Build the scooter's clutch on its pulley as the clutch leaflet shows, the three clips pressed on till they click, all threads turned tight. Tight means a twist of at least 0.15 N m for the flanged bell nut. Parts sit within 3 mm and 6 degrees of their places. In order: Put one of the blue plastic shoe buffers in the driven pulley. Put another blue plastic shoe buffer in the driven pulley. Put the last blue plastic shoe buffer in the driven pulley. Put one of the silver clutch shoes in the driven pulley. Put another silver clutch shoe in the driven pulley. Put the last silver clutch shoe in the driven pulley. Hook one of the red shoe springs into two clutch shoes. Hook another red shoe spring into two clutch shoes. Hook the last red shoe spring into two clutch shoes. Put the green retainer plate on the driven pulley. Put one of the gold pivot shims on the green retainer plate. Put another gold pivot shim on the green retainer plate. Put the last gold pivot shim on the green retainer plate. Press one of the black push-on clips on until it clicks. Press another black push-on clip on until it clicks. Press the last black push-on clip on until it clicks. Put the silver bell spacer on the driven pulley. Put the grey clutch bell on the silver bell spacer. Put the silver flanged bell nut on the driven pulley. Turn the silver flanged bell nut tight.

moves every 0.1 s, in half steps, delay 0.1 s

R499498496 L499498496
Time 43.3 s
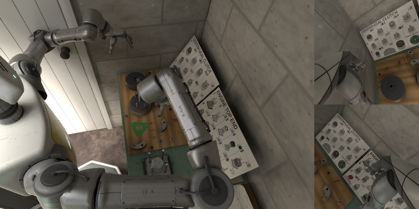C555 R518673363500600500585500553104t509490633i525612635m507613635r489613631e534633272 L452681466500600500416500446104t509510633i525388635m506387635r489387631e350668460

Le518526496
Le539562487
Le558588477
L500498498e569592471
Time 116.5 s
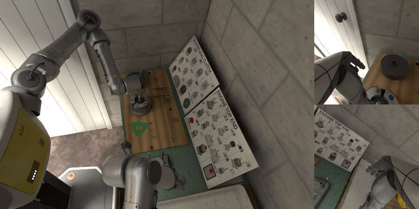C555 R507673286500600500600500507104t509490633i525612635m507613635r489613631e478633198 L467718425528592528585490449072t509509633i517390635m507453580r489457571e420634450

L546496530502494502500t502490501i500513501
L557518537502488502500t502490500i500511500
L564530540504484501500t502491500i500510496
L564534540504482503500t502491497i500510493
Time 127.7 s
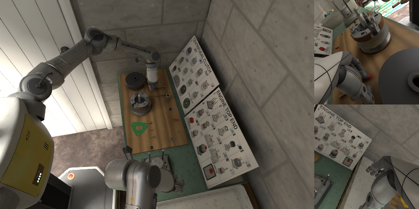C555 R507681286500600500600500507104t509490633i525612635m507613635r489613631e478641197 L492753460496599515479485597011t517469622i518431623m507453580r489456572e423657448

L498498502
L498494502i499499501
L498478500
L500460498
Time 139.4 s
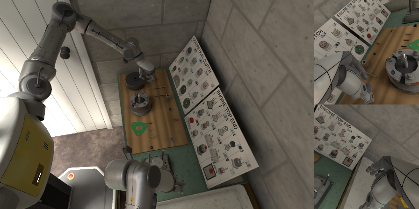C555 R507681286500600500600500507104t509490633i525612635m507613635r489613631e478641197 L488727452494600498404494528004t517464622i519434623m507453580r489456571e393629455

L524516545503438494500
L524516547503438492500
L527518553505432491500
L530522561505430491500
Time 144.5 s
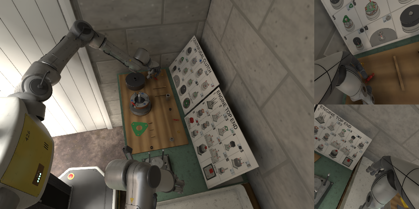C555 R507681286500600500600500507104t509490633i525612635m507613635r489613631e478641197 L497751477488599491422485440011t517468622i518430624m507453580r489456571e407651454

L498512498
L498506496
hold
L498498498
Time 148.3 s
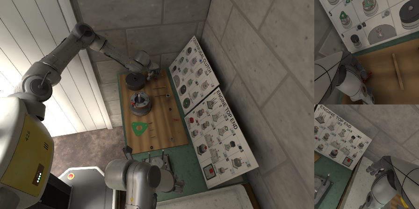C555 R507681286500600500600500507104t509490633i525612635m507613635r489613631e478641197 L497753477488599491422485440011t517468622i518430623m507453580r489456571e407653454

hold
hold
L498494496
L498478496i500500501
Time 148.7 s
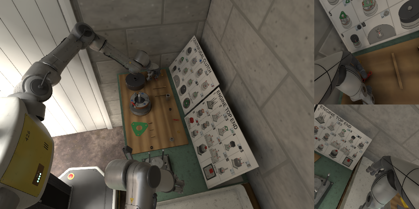C555 R507681286500600500600500507104t509490633i525612635m507613635r489613631e478641197 L497753477488599491422485440011t517468622i518429623m507453580r489456571e406653454

L498460498
L498452498i500501500
L498458498
L498476498
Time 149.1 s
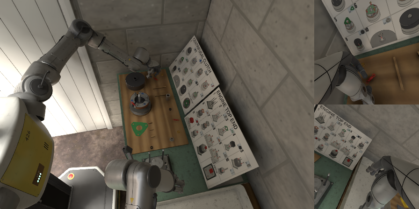C555 R507681286500600500600500507104t509490633i525612635m507613635r489613631e478641197 L497745477488599491422485440011t517468622i518430624m507453580r489456571e404648455

hold
hold
hold
hold
L508480501507500489500
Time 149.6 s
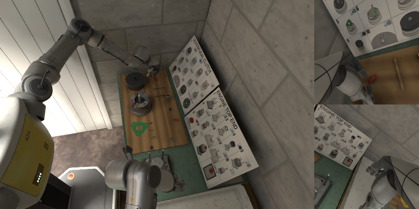C555 R507681286500600500600500507104t509490633i525612635m507613635r489613631e478641197 L497745477488599491422485440011t517468622i518430624m507453580r489456571e404648455

L519470506514502480500
L519488506516502480500
L514516502512500484500
L508522499507500489500
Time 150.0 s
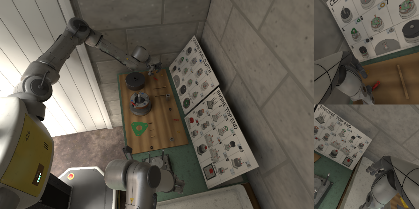C555 R507681286500600500600500507104t509490633i525612635m507613635r489613631e478641197 L500742478499600499420499440011t517468622i518430624m507453580r489456571e402650455

L502510500
hold
hold
L498516496
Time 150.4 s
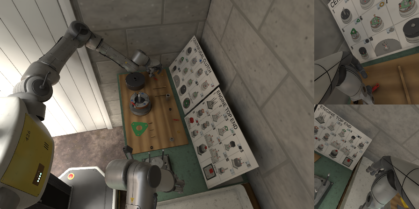C555 R507681286500600500600500507104t509490633i525612635m507613635r489613631e478641197 L502745479502600501420503440011t517468622i518430624m507453580r489456571e401652455

L498536498500498500500
L498546498e517532494
L498538498502498500500
L498528496
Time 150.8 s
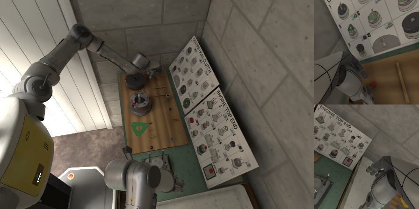C555 R507681286500600500600500507104t509490633i525612635m507613635r489613631e478641197 L501752479502600501421502439011t517468622i518430624m507453580r489456571e404657454

L498520496
L498508498
hold
L498498498500500500500
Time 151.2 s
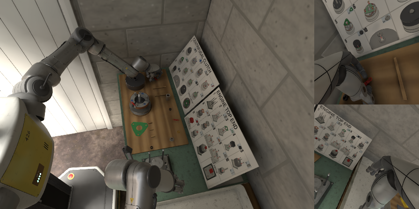C555 R507681286500600500600500507104t509490633i525612635m507613635r489613631e478641197 L501756479502600502421503439011t517468622i518430624m507453580r489456571e404660454

L498498498
hold
Lt500499500i500502500
Lt501496500i501505500
hold
Lt501495500i501505500
Lt500496500i500505500
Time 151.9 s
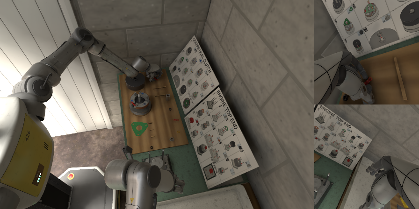C555 R507681286500600500600500507104t509490633i525612635m507613635r489613631e478641197 L501756479502600502421503439005t517465622i519434624m507453580r489456571e404660454

Lt501496500i500505500
Lt500496500i500505500
Lt501496500i501505500
Lt501496500i501505500
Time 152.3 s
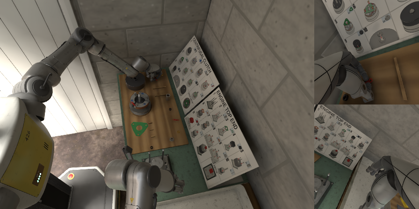C555 R507681286500600500600500507104t509490633i525612635m507613635r489613631e478641197 L501756479502600502421503439000t518460622i519439624m507453580r489456571e404660454

Lt500498499i500502498m500500499
Lt500496498i500505497m500500497r500500498
Lm500500496r500500497
L498496498t501495498i501505498
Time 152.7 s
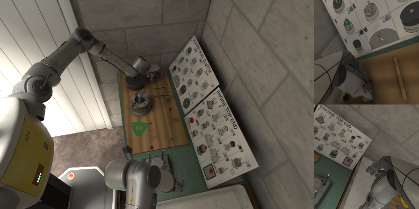C555 R507681286500600500600500507104t509490633i525612635m507613635r489613631e478641197 L501756479502600502421503439000t518460622i519440623m507453578r489456570e404660454

L498490498t501494498i501505498m500500497r500500497
L498480496m500500497r500500497
L495464489500498500500m500500497
L487450477498490500500m500500497r500499497
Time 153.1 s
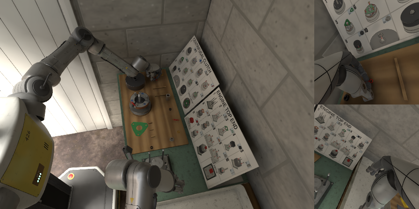C555 R507681286500600500600500507104t509490633i525612635m507613635r489613631e478641197 L501754478502600502421503439000t518459622i519441623m507453574r489456566e403657455

L474444457494472503500
L461450434492454503500m500500497r500499497
L458458427491444505500
L459466431489440505500t501494498m500500497r500499497
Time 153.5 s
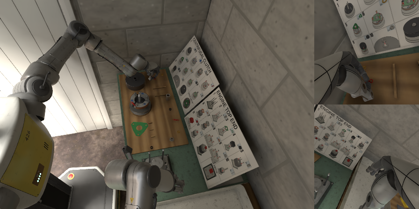C555 R507681286500600500600500507104t509490633i525612635m507613635r489613631e478641197 L496744469501600498437500422000t518459622i519441623m507453571r489455563e400650456

L462472436486438504500
L462474438486438502500m500499498r500499498e516490498
L462472438488438500500
L462470436488438500500
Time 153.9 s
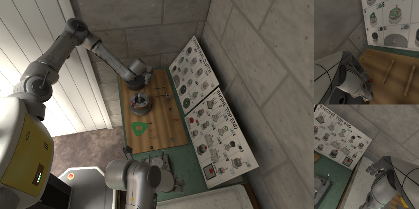C555 R507681286500600500600500507104t509490633i525612635m507613635r489613631e478641198 L488738456504599490475491404000t518459622i519441623m507452568r489454560e401647455

L459470433488438500500
L457472429488440498500
L456474427490448497500
L457478431492458499500
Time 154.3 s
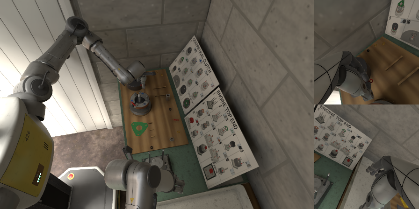C555 R507681286500600500600500507104t509490633i525612635m507613635r489613631e478641198 L481732442512598485516483403000t518459622i519441623m507452568r489454560e402646455

L469496447496476501500
L482514470498490500500
L492516487
hold
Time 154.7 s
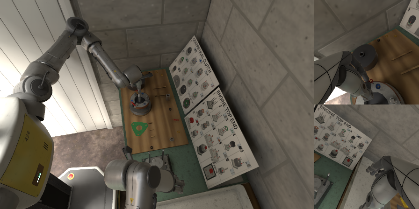C555 R507681286500600500600500507104t509490633i525612635m507613635r489613631e478641198 L476733433515598485531480407000t518459622i519441623m507452568r489454560e402648455

hold
hold
L498498498500494500500
L498498498500488500500
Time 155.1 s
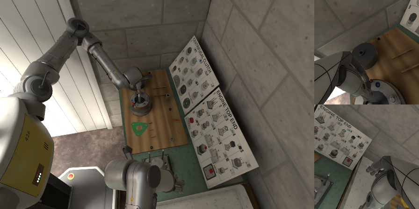C555 R507681286500600500600500507104t509490633i525612635m507613635r489613631e478641198 L476733433515598484532480407000t518459622i519441623m507452568r489454560e403648455

L498500498498488500500
L498504498498492500500
L498506498500494500500
L498504498
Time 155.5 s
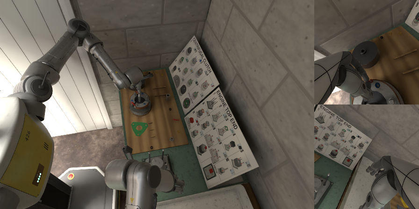C555 R507681286500600500600500507104t509490633i525612635m507613635r489613631e478641198 L476734433516597485538479410000t518459622i519441623m507452568r489454560e404649455

L498504498
L498504498
L500504498
L500504498
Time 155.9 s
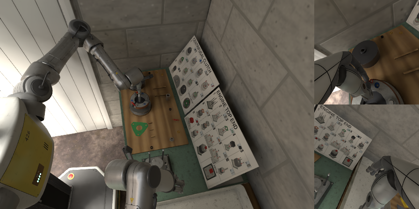C555 R507681286500600500600500507104t509490633i525612635m507613635r489613631e478641198 L476735433516598485538480410000t518459622i519441623m507452568r489454560e404650455

L498506498
L498506496
L496502497
L496500497
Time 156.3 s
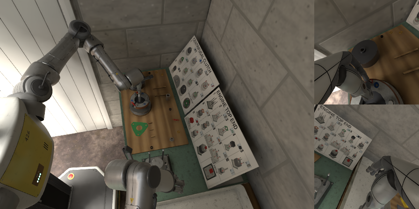C555 R507681286500600500600500507104t509490633i525612635m507613635r489613631e478641198 L476736433516598485538480410000t518459622i520441623m507452568r489454560e404650455

L494500497
L496498497
L496498497
hold
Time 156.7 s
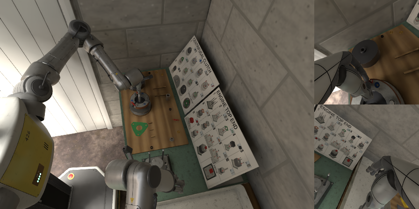C555 R507681286500600500600500507104t509490633i525612635m507613635r489613631e478641198 L475736433516598485538480410000t518459622i519441623m507452568r489454560e404650455

hold
L496498497t500497499i500502500
Lt500500499i500501500
L494498497t500501500i500499500
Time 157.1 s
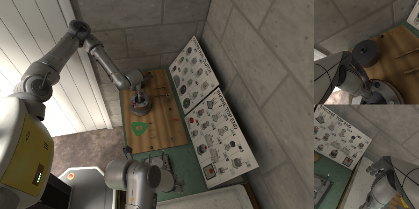C555 R507681286500600500600500507104t509490633i525612635m507613635r489613631e478641198 L475736433516598485538480410000t518459622i519441624m507452568r489454560e404650455

Lt500501500
Lt500501500i500498499
L498490498t500502500i500498500
L500464498t499504500i499496500
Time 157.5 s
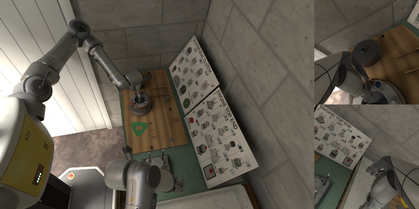C555 R507681286500600500600500507104t509490633i525612635m507613635r489613631e478641198 L474736433516598485538480410000t518461622i519439623m507452568r489454560e403650455

L502436498502504500500i499496500m500501502r500501502e498462500
L513418490504518503500t500502500m500501506r500501505
L528418480509532507500i500499500m500500506r500501507
L556458463513546510500m500500507r500501506
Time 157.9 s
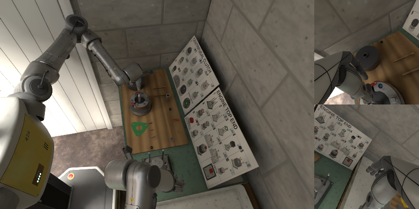C555 R507681286500600500600500507104t509490633i525612635m507613635r489613631e478641198 L477722431512598486528483406004t517464622i519435623m507453573r489455564e404643455

L580504448515554510500m500500503r500501505
L593532440517558508500m500500502r500501504
L593536438519560506500m499500502r500501503
L589536436519554504500e589552456
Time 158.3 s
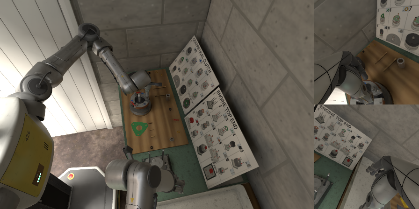C555 R507682286500600500600500507104t509490633i525612635m507613635r489613631e478641198 L494725421501600495490495401004t517464622i519435623m507453577r489456570e420655449

L589536436516544500500m500500502e585546453
L589534438510528499500m500500502
L589538440m500500502
L591536440
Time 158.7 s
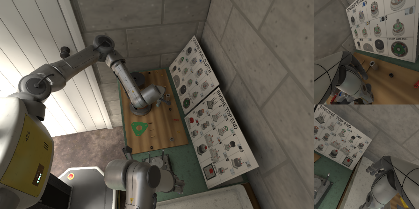C555 R507681286500600500600500507104t509490633i525612635m507613635r489613631e478641198 L513732409499600502469502405004t517464622i519435623m507453579r489457571e437664439

L589538440
L582534443
L570534451e558530432
L548534468e540522449
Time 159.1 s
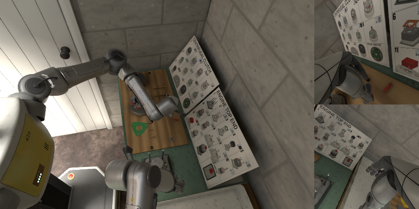C555 R507681286500600500600500507104t509490633i525612635m507613635r489613631e478641198 L530740398499600502469502405004t517464622i519435623m507453580r489457571e451672425

L524534483
L507524493
hold
hold
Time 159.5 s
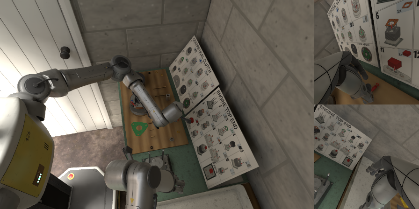C555 R507681286500600500600500507104t509490633i525612635m507613635r489613631e478641198 L534745396500600503469502405004t517464622i519435623m507453580r489457571e454674421

hold
L498498500
hold
L498500502
L498500502
hold
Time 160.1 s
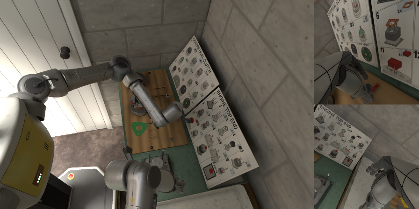C555 R507681286500600500600500507104t509490633i525612635m507613635r489613631e478641198 L534745397500600502469502405004t517464622i519435623m507453580r489457571e454674421

hold
L496516499t499502500i499497500
L496534499500502498500t499505500i499495500
L496544499
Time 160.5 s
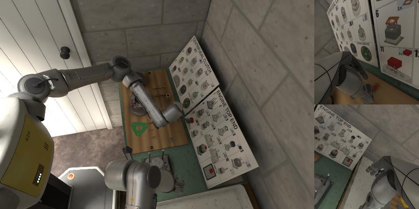C555 R507681286500600500600500507104t509490633i525612635m507613635r489613631e478641198 L533749397501600502469502405007t517466622i518432623m507453580r489457571e453676421

L498538500
L498530500
L498520500
L498508498
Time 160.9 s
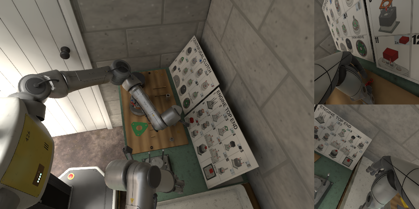C555 R507681286500600500600500507104t509490633i525612635m507613635r489613631e478641198 L533755397501600502468502405011t517469622i518430623m507453580r489457571e453680419

hold
L498498498
hold
Lt500499500i500501500
Lt501496500i501505500
hold
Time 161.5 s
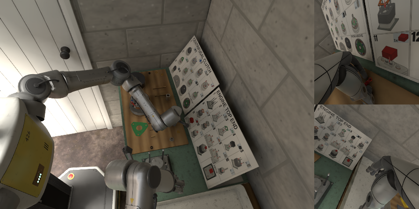C555 R507681286500600500600500507104t509490633i525612635m507613635r489613631e478641198 L533756397501600502468503405009t517468622i518431623m507453580r489457571e453681419

Lt501496500i501505500
Lt501496500i500505500
Lt501496500i500505500
Lt501496500i500505500
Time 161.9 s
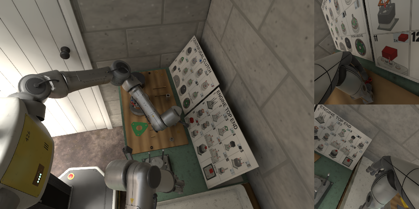C555 R507681286500600500600500507104t509490633i525612635m507613635r489613631e478641198 L533756397501600502468503405001t518462622i519437624m507453580r489457571e453681419

Lt501496500i501505500
Lt501496500i501505500
Lt500499500i500501499
Lt500497499i500503498m500500499r500500499
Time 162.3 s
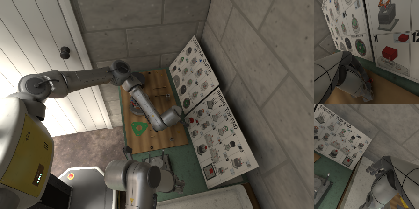C555 R507681286500600500600500507104t509490633i525612635m507613635r489613631e478641198 L533756397501600502468503405000t518460623i519440624m507453580r489457571e453681419

Lt500496498i500504497m500500496r500500497
Lt501495498i501505498
L498492500m500500497r500500497
L496480501i501505498m500500497r500500497
